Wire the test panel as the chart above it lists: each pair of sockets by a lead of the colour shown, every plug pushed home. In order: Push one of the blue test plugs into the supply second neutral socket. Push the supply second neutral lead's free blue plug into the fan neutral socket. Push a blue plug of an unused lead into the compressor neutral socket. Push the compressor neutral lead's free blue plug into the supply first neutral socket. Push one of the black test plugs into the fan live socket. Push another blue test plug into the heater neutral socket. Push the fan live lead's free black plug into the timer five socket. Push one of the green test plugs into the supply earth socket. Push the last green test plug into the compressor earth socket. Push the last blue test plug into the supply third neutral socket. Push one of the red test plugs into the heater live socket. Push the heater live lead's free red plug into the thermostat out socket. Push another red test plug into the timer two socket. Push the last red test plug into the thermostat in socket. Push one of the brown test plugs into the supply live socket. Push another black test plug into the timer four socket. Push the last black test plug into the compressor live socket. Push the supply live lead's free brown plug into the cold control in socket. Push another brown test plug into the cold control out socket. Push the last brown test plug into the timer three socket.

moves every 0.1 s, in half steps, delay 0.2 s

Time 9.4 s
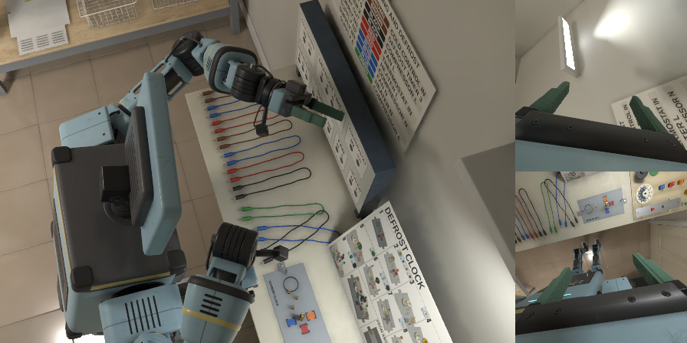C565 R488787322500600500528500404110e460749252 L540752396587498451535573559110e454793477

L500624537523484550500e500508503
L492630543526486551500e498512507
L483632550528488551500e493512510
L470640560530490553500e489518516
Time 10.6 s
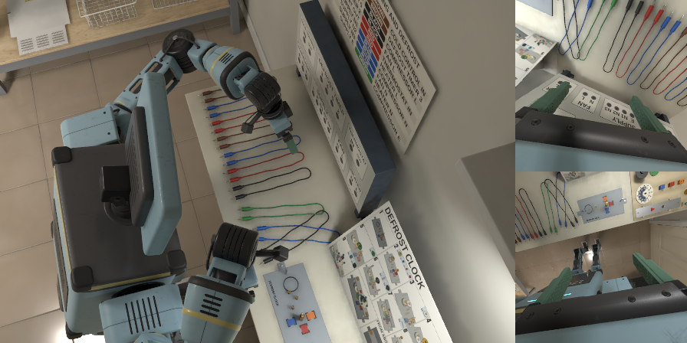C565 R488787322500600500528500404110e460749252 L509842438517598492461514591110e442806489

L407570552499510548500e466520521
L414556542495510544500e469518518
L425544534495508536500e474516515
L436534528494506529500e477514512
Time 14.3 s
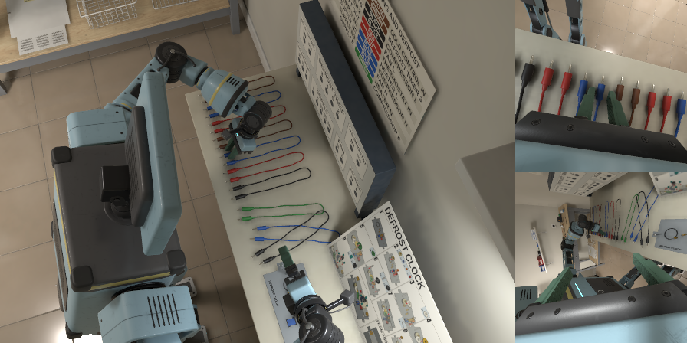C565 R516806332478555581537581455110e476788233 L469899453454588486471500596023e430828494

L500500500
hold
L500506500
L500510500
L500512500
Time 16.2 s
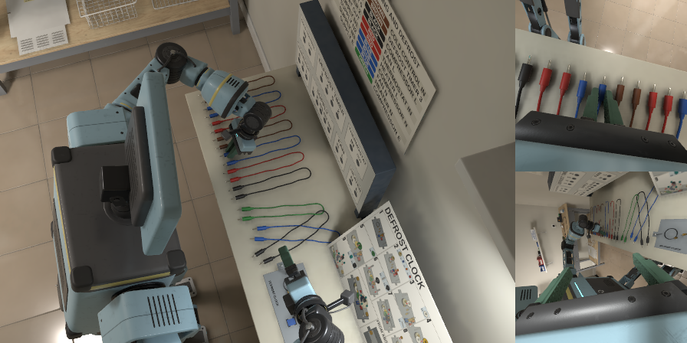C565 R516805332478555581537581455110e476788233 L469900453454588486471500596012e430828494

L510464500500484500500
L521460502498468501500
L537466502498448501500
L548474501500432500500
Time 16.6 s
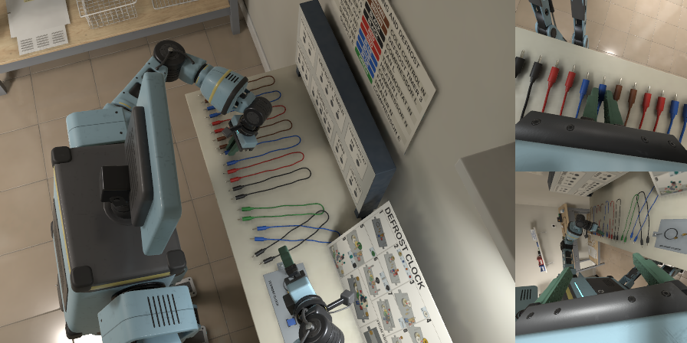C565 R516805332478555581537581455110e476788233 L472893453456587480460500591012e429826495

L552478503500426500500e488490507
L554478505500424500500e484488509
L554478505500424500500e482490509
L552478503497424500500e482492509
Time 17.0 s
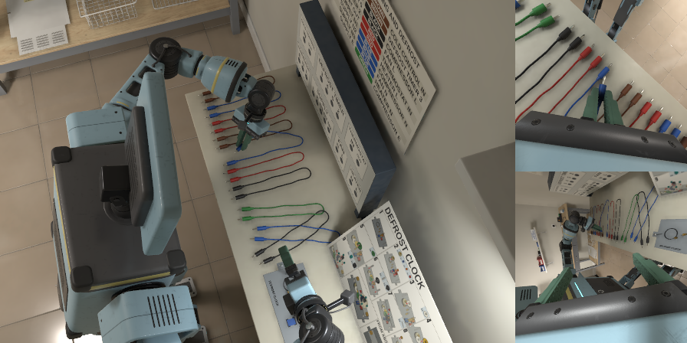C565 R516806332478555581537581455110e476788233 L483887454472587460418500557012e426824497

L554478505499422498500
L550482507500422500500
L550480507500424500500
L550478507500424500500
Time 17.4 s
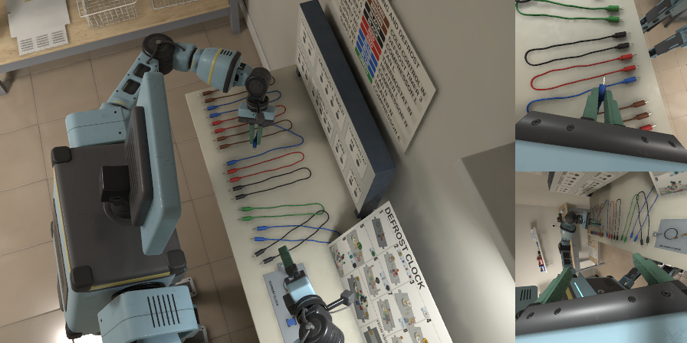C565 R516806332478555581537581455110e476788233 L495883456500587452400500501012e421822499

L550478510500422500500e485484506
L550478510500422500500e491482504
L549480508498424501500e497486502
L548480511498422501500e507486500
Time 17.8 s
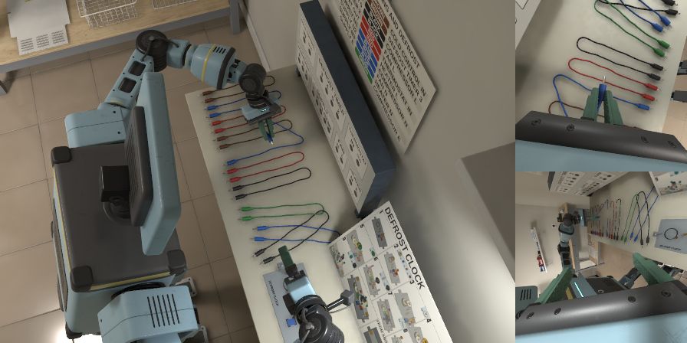C565 R516805332478555581537581455110e476788233 L506878458527588460417500445012e418819500

L548478511500422500500
L550476510500422500500
L550476510500422500500
L548476511499422498500
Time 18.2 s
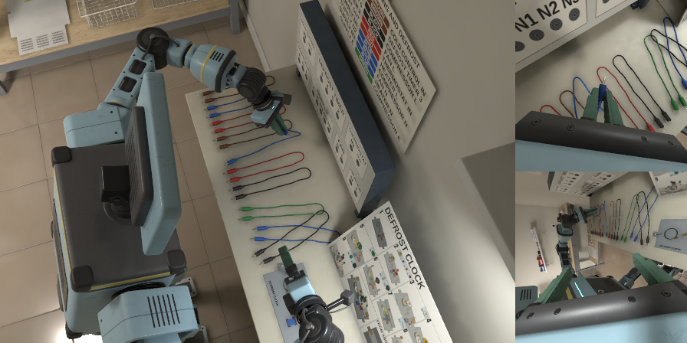C565 R516805332478555581537581455110e476788233 L517873460545588481461500408012e422817499

L546480511499424498500
L542486513500432500500e555490474
L536502511498452501500
L529516508498472501500
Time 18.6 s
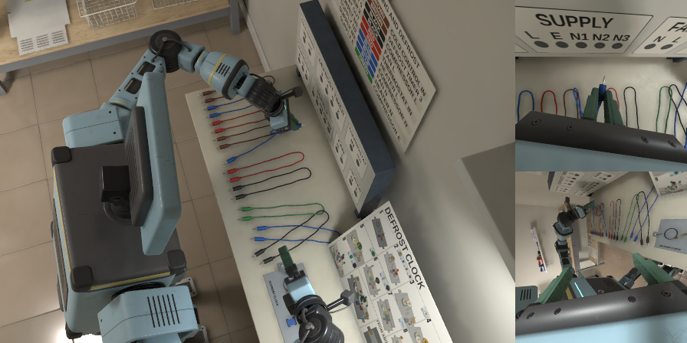C565 R516805332478555581537581455110e476788233 L527869463548587508516501401012e433815495

L518524504500486500500
L510518503
L504510502
hold
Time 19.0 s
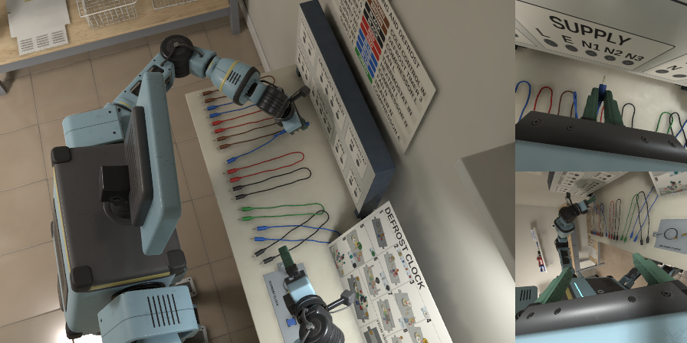C565 R516806332478555581537581455110e476788233 L532873464547587515529500404012e438817492

hold
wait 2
L506502501
L511502502
L520500503
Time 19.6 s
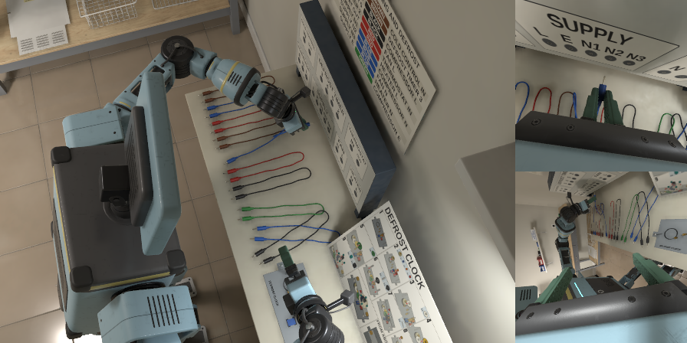C565 R516805332478555581537581455110e476788233 L532873465547587514529500404012e439817491

L524500502
L521500502
L517500502
hold
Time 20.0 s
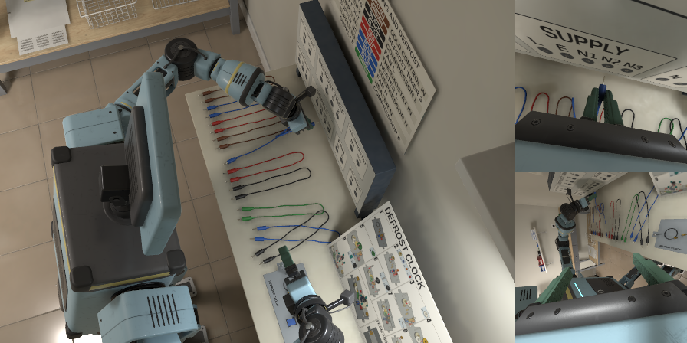C565 R516806332478555581537581455110e476788233 L537873465547587514529500404012e442817489

hold
L500500500
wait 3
L504498502
L507498502
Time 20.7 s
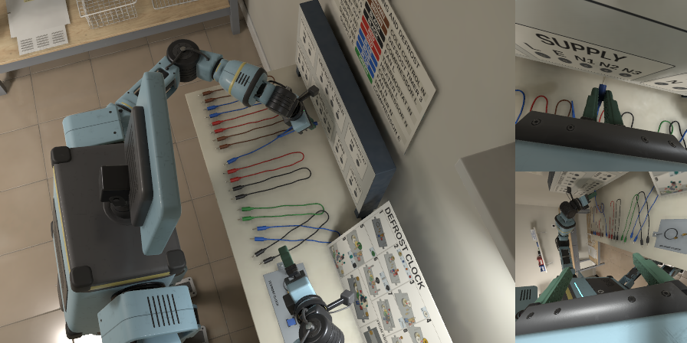C565 R516806332478555581537581455110e476788233 L538873465547587514529500404012e442818489

L508498504
L508500504
L510500503
L511500502
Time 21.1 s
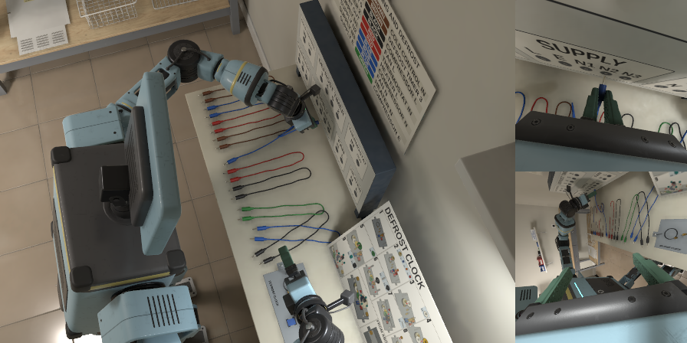C565 R516806332478555581537581455110e476788233 L540873466547587514529500404012e443818488

L511500502
L510500503
L511500504
L514500505
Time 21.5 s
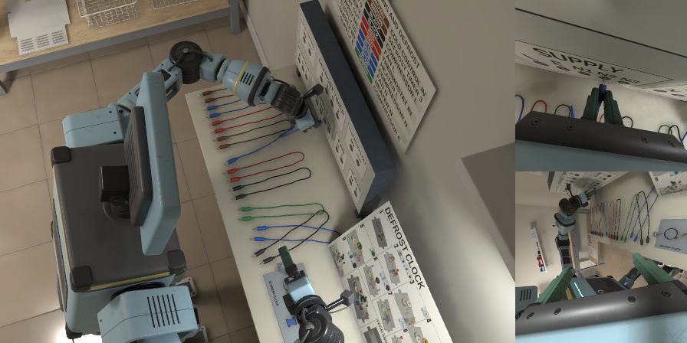C565 R516805332478555581537581455110e476788233 L542873467546587514529500404012e445818487

L515500504
L515500504
L516500505
L519500506
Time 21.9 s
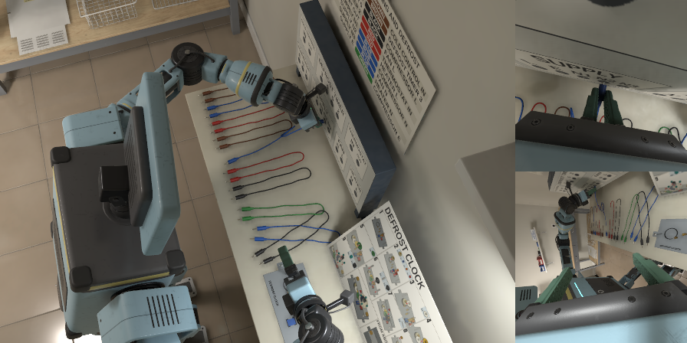C565 R516805332478555581537581455110e476788233 L543873467546588514529500404012e447818486

L522502506
L522502506
L526502508
L504502502500500500500
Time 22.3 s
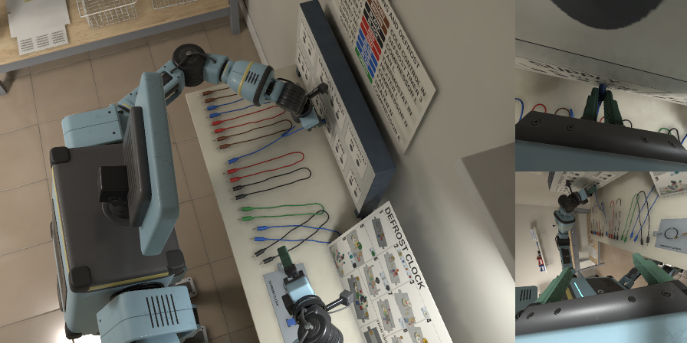C565 R515805332478555581537581455110e476788233 L544873468545588514529501404012e448818484

L504502502500500497500
hold
L506502501
hold
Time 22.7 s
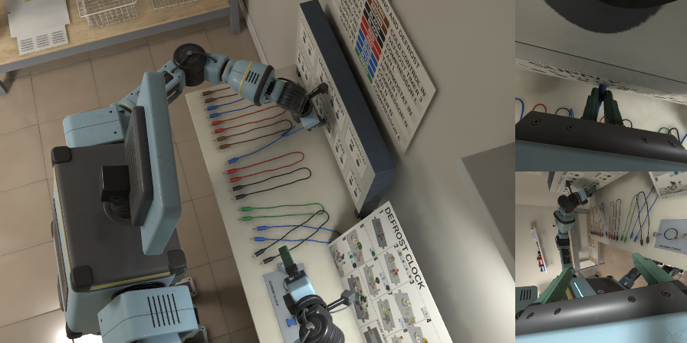C565 R516805332478555581537581455110e476788233 L544873468545588514529500404012e447818485

hold
L503502500500500500500
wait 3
L500500500
hold
hold
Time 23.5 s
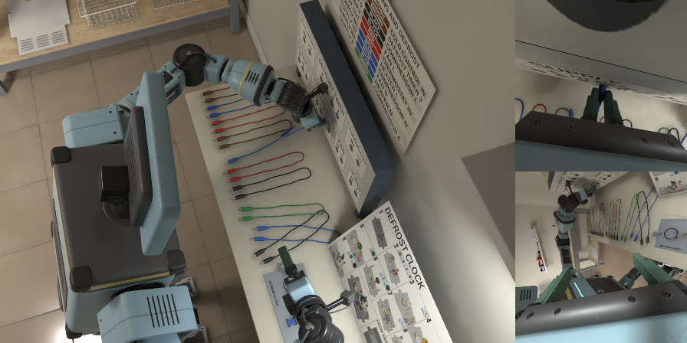C565 R516806332478555581537581455110e476788233 L544873468545588514529500404012e447818485

hold
L500500500500500500511
hold
hold
hold
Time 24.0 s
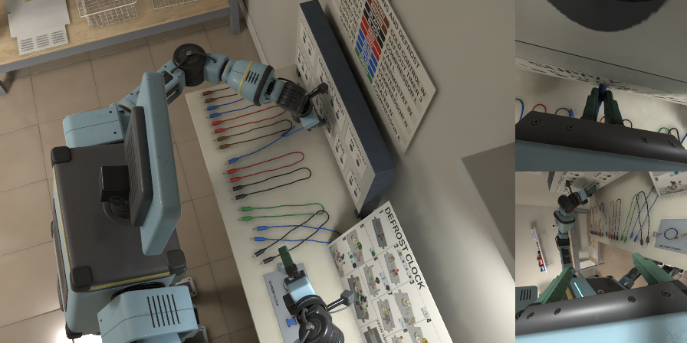C565 R516805332478555581537581455110e476788233 L544873468545588514529500404023e447818485

hold
L496496498
L488490497500500497500
L472482493501504494500
L457478490500510497500
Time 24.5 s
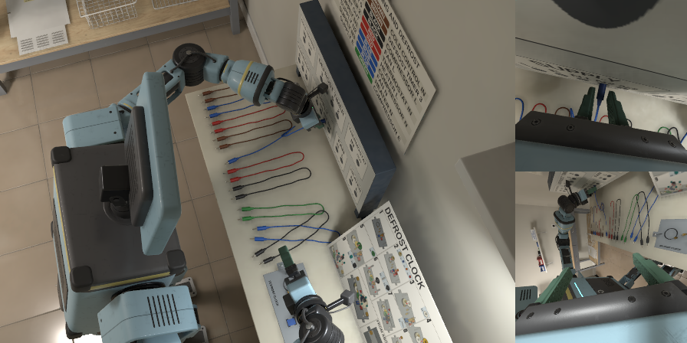C565 R516806332478555581537581455110e476788233 L543872467546588514529500404023e446818486

L449484486500528500500
L448498484500548500500
L448510484500562500500
L450516483500572500500e448502527
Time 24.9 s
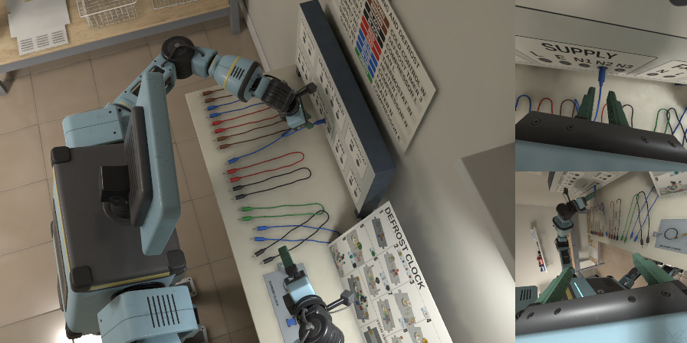C565 R516805332478555581537581455110e476788233 L533869464549587504508500400023e436817493

L450520483500576500500e454502522
L450520483500576500500e462508516
L447522482500578500500e473510510
L448520484499578498500
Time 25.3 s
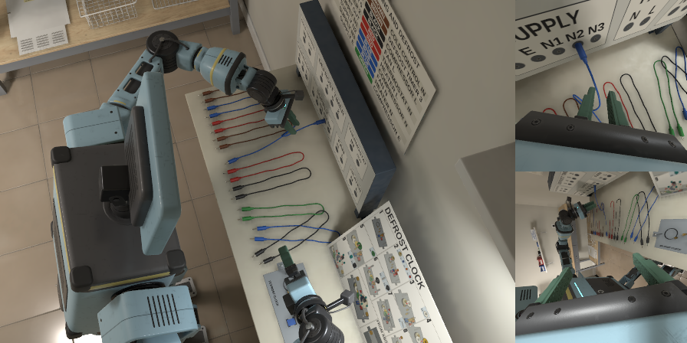C565 R516806332478555581537581455110e476788233 L521873460543587477454500411023e425818498

L448522484500578500500
L446520485502578499500
L445520484500578500500
L445520486500576500500
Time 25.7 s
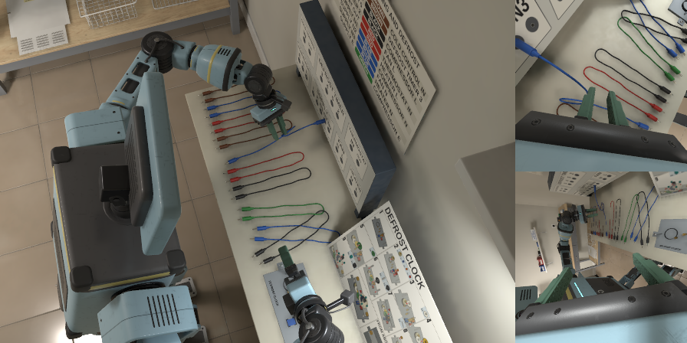C565 R516805332478555581537581455110e476788233 L509877456523587457412500453023e422821498

L445520486500578500500e517506492
L446522488500578500500e518504491
L446522488500578500500e522508489
L444522489500576500500e522508489
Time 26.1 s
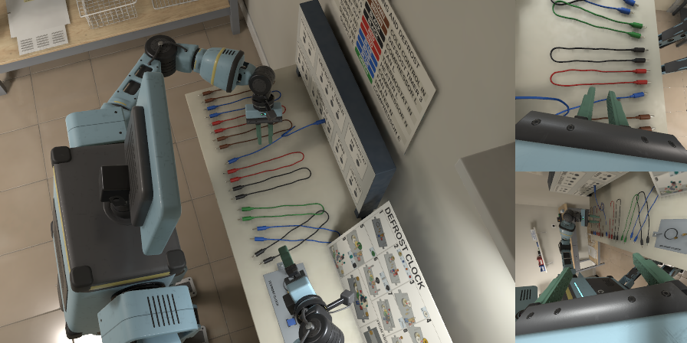C565 R516805332478555581537581455110e476788233 L497882453495587450400500510023e426823497

L444520489500576500500
L446520491500576500500
L447520492502576499500
L451518494502572499500
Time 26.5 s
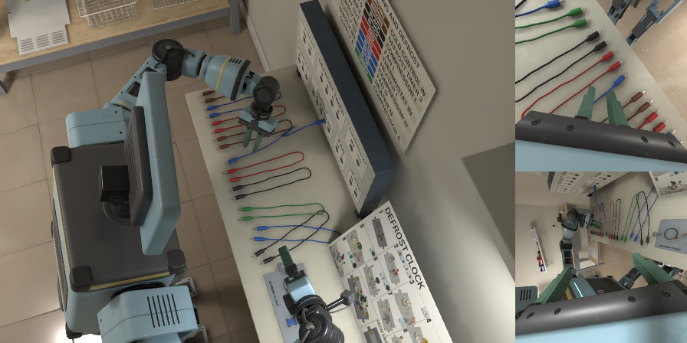C565 R516806332478555581537581455110e476788233 L485886450468586461422500563023e430826494

L462514496501556502500e515500494
L475510496501538502500e511498494
L488506497500520500500e505500496
hold
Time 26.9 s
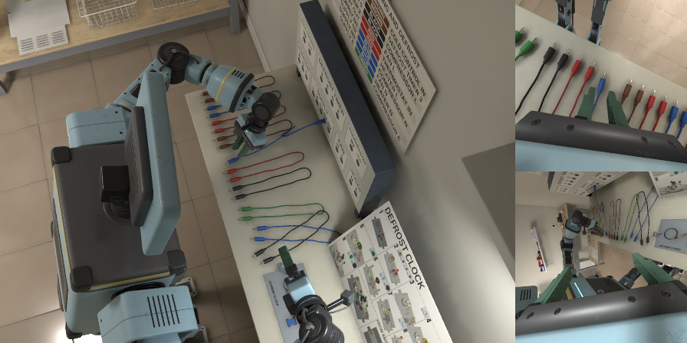C565 R516805332478555581537581455110e476788233 L476889449454586479458499591023e433826493

hold
hold
L500498500500500500500
hold
hold
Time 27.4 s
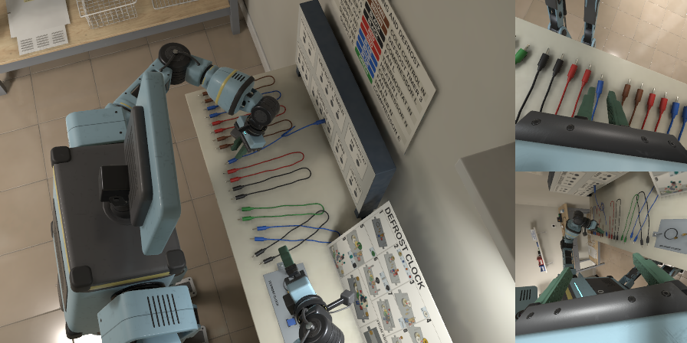C565 R516806332478555581537581455110e476788233 L476890449454586480459500591023e433826493

L496514501
L490528500500498500500
L489538498
L490538497
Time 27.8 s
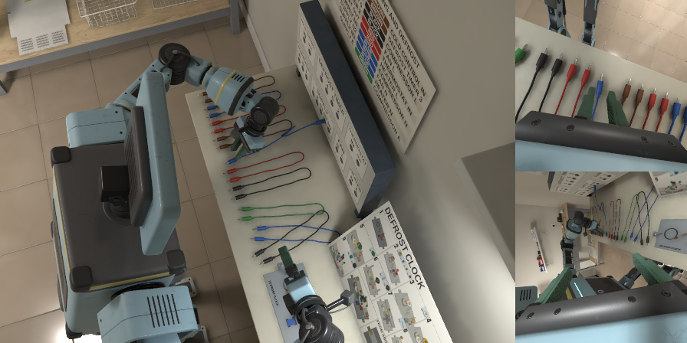C565 R516806332478555581537581455110e476788233 L475893449454586479459500591023e433828493

L494532499
L497522500
L500512500
hold
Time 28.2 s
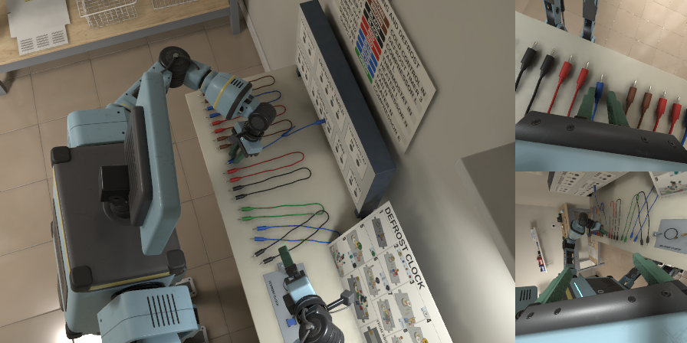C565 R516806332478555581537581455110e476788233 L473900449454586479458500591023e432831492

hold
hold
L500502500500500500477
L500500500
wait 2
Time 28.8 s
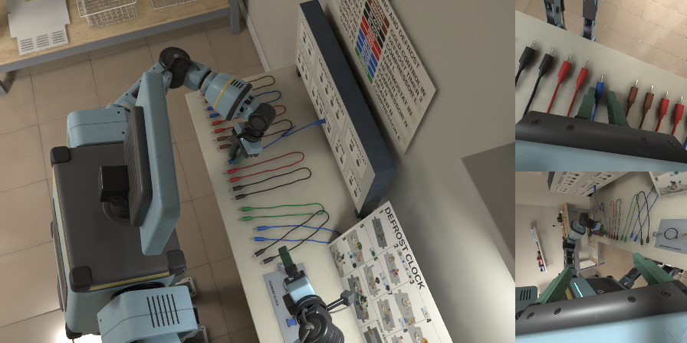C565 R516806332478555581537581455110e476788233 L473900449454586479458500591015e432831492

hold
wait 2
L500490500
L500480500500498500500
L510468497500488500500
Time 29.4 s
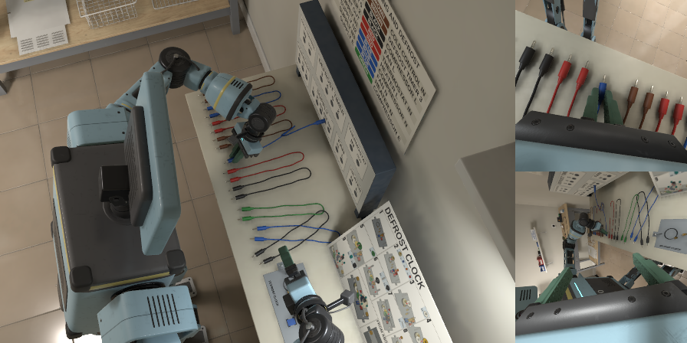C565 R516806332478555581537581455110e476788233 L473900449454586479458500591011e432831492

L521460494500474500500
L536462491500454500500e499482506
L550470487498438501500e496486505
L558476487498428501500e494494505
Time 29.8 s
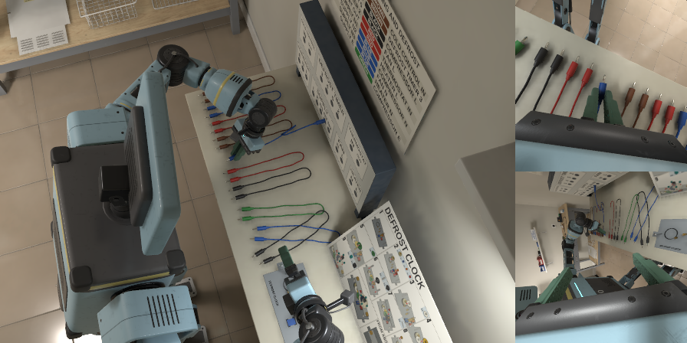C565 R516805332478555581537581455110e476788233 L476892448458587473446500584011e431827494

L559478486498426501500e489496506
L561478484498424501500e488494507
L562478486500424500500e488492507
L562476489500424500500e488492507
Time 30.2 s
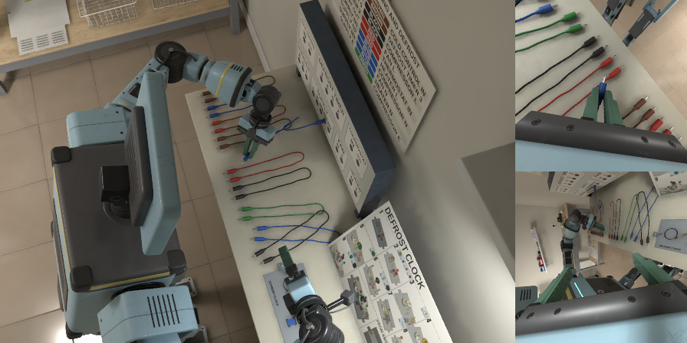C565 R516805332478555581537581455110e476788233 L489887445477586454410499543011e430826495

L562476489499426498500e488492507
L562478489499424498500e492490506
L563478490498424501500e498488504
L561476492498424501500
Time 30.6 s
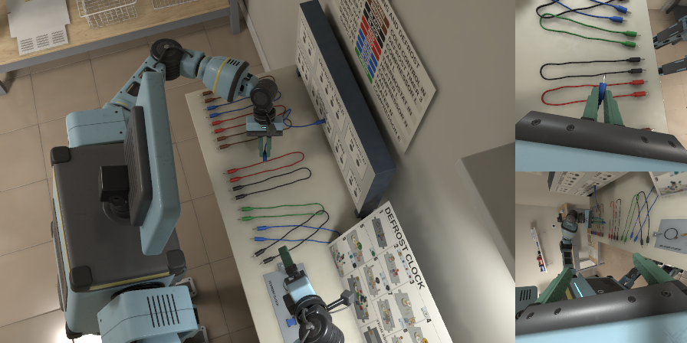C565 R516806332478555581537581455110e476788233 L503882442507586450401500487011e428824496

L561476492499424498500
L560478493499426498500
L557480492498428501500
L557478492498428501500
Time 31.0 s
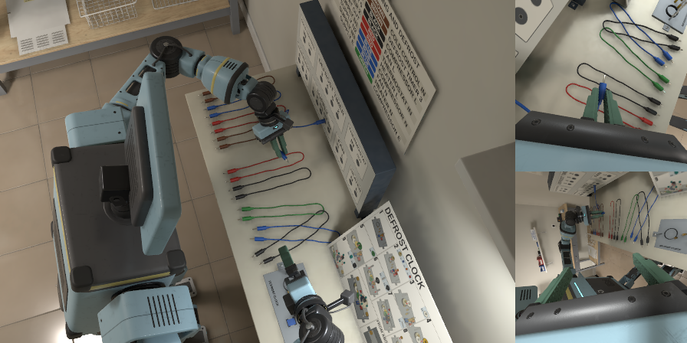C565 R516805332478555581537581455110e476788233 L517877441534586461424500435011e430822495

L557478492500426500500e546484475
L556478495500424500500e555486466
L556478495499424498500e562490459
L554484495499428498500
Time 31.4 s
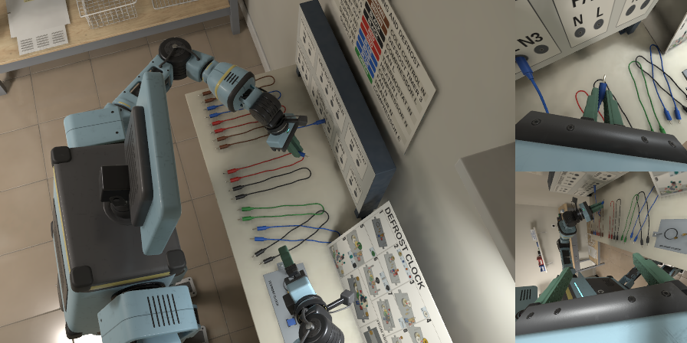C565 R516805332478555581537581455110e476787233 L530872439549586484470500405011e441819490

L549490496498436501500
L542500499500454500500
L530518503500472500500
L518524504
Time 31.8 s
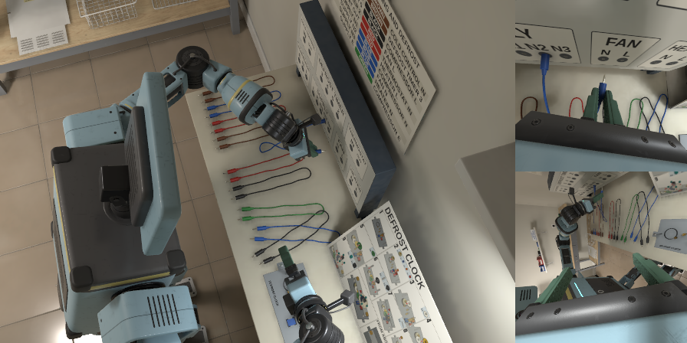C565 R516806332478555581537581455110e476788233 L541869439551585510520500402011e454819479

L510516503
L504510502
L500504500500500500500
hold
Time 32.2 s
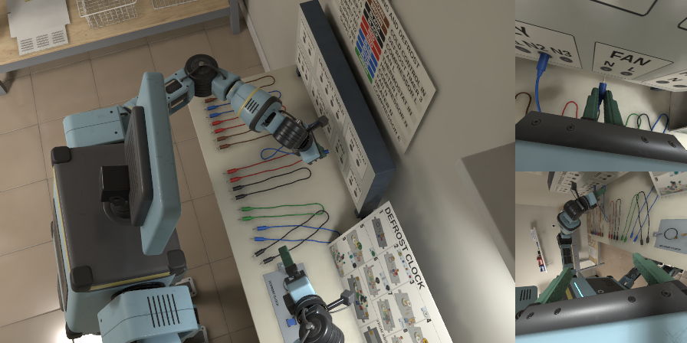C565 R516805332478555581537581455110e476788233 L545873439550585514528500404011e456821477

hold
L500500500
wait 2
L503500500
L506502501
L508502501
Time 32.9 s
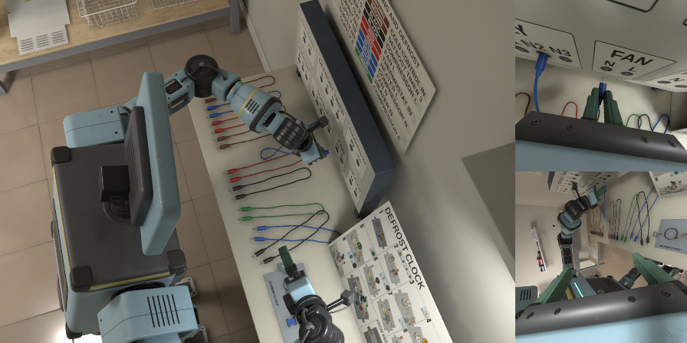C565 R516806332478555581537581455110e476788233 L545873439550585514528500404011e456821477

L511502502
L512500503
L510500503
L510500503
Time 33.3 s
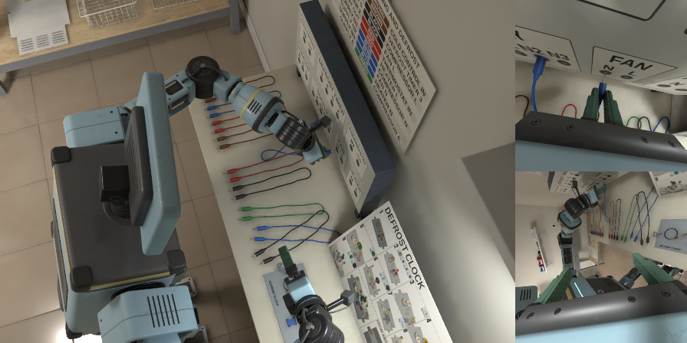C565 R516806332478555581537581455110e476788233 L547873440550585514528500404011e457821476

L511500502
L512500503
L512500503
L515500504
